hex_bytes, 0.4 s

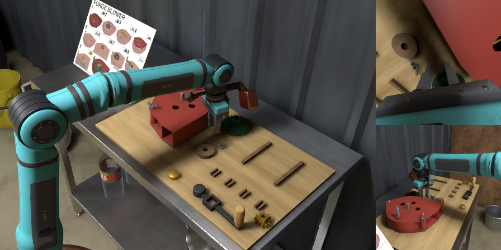R 86 904 1108, 0 100 0, -38 0 92, 31. Base. Camera 959, 0 63 78, 100 0 0

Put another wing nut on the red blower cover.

80C66976B800800800B6D800800800
